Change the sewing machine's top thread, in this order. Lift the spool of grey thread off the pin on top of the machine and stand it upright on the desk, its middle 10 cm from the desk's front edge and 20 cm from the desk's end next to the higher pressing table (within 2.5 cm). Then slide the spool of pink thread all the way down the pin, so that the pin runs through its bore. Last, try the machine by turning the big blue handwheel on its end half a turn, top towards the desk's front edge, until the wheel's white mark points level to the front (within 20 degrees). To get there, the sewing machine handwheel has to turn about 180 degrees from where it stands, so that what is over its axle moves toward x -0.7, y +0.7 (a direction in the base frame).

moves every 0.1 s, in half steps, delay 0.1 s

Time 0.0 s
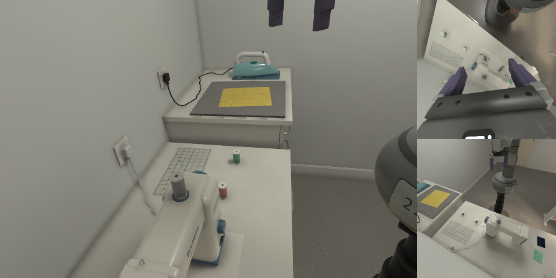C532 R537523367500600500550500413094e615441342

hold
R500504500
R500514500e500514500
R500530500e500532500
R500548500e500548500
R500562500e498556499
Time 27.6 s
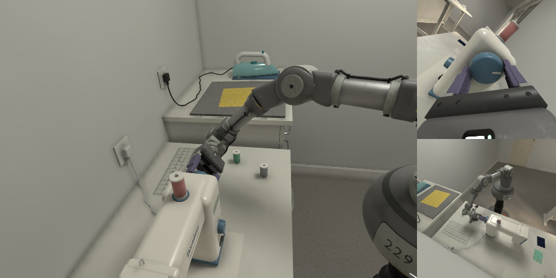C532 R481618374474500403451414513072e553563400

R504500498542500650500
R504500498542500650500
R504502498542500650500
R504502498542500650500
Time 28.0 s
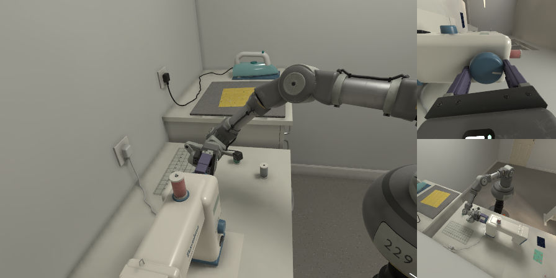C532 R481617374474500403528404493072e555564402

R504502498542500650500
R504502498541500647500e509510512
R503504499540500642500
R503504499538500634500
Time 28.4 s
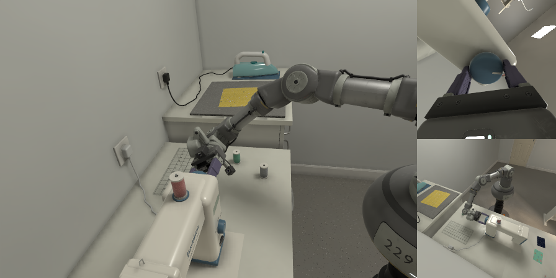C532 R481617374474500403587456477072e557565405

R501504498531500613500
R501504498526500591500
R501504498517500557500
R501504498509500531500
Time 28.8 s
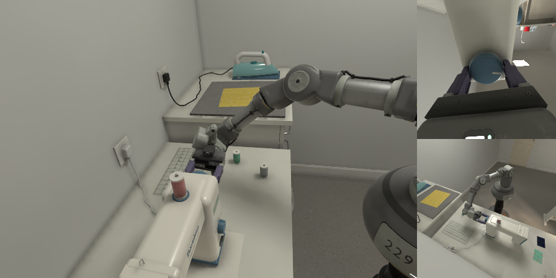C532 R481617373474500403595517475072e559566406

hold
hold
R501504498502500501500
hold
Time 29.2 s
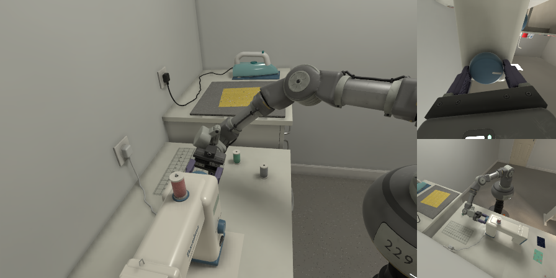C532 R481617373474499403593526475072e559567407

R500500500500500500500
hold
hold
hold
R500500500500500500518
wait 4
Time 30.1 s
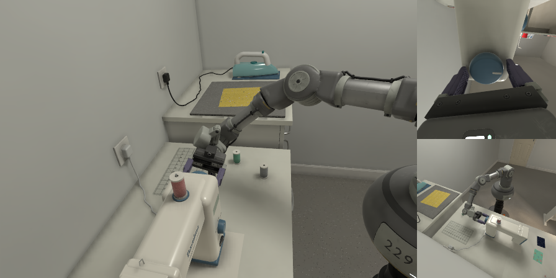C532 R481617374474499403593526475090e560567407

R506500520501500498500
R514500546
R522490575
R526474591
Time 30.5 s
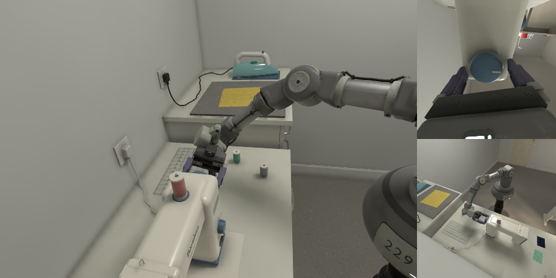C532 R482617376474500403593526475090e560568407

R523466585
R519464568
R514474542
hold
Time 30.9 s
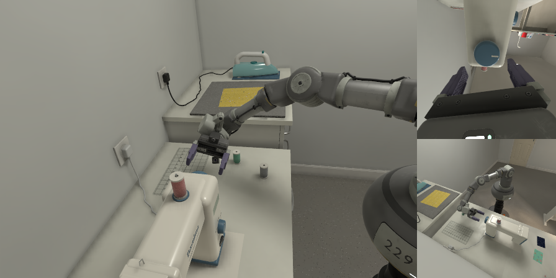C532 R485613389474500403593525475090e563569409

hold
hold
hold
hold
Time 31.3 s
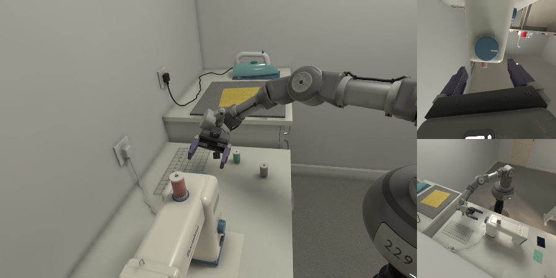C532 R486612391474500403593526475090e563569410

hold
hold
hold
hold
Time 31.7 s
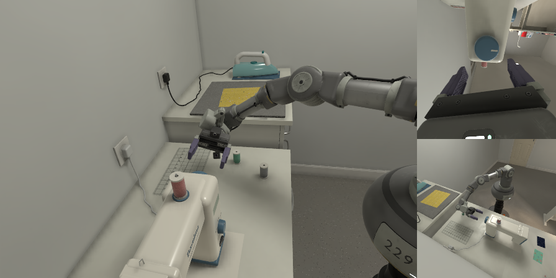C532 R486612391474500403593526475090e563569410

hold
hold
hold
hold
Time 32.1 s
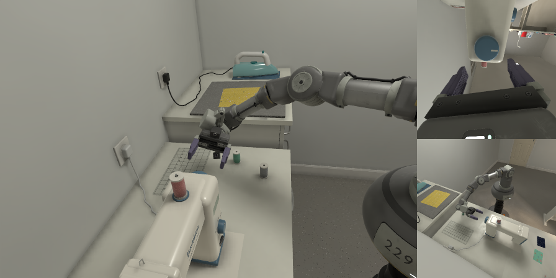C532 R486612391474500403593526475090e563569410

done
